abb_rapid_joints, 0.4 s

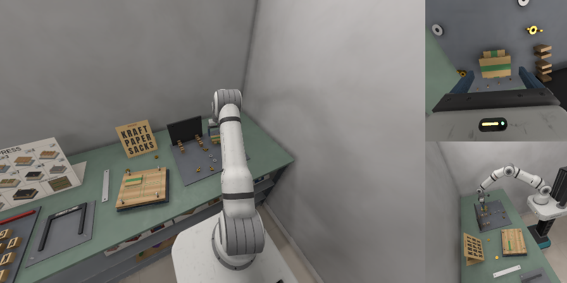R joints 21 56 73 0 52 -7, 681 -233 947, -1 0 -100, 23 97 0, 102. Torso joints 611. Base. Camera -2 115 1644, 64 -29 -71, -42 -91 0
MoveAbsJ [20.6,56.0,72.8,0.0,51.6,-7.0], vmax, fine, tool0;
g_MoveTo 102.1;
Set_torso [611.0];
Set_base [0.0,0.0,0.0];

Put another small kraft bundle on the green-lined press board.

MoveAbsJ [20.6,56.6,72.5,-0.2,51.0,-7.0], vmax, fine, tool0;
Set_base [-0.2,0.0,0.0];
